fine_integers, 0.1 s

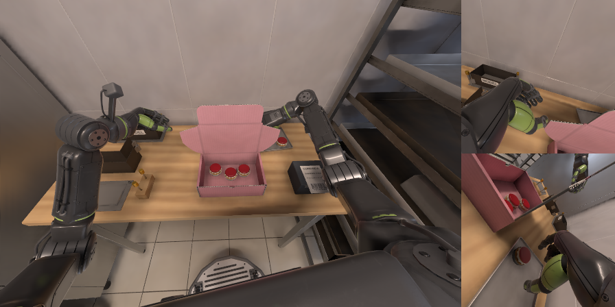R 589 -249 87, 32 17 -93, -10 98 15, 49, tips 15 3 124, 15 90 125, 6 43 74, -10 40 66, -21 39 59. L 546 119 231, 25 -73 -64, -95 -33 0, 28, tips 15 -25 124, 21 -69 125, 4 -68 125, -12 -69 122, -28 -71 109. Base. Head -11 49. Camera 101 -15 555, 65 -12 -75, -19 -98 0
58874,-24890,8726,-1024,28015,2322,4877,1477,299,12433,1496,9002,12547,630,4349,7418,-1021,4045,6624,-2137,3910,5949,54615,11915,23062,20118,-14334,9422,2837,1484,-2509,12440,2096,-6853,12514,410,-6840,12485,-1244,-6872,12165,-2750,-7123,10909,0,0,0,-1890,8495

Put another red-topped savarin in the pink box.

58991,-21782,7751,-2315,28679,2012,4880,1482,309,12436,1504,9074,12539,631,4351,7428,-1030,4035,6579,-2104,3903,5956,54639,11931,23053,20109,-14336,9417,2857,1505,-2578,12479,2093,-6871,12518,412,-6857,12491,-1248,-6927,12170,-2742,-7108,10908,-8,-5,0,-1870,8481
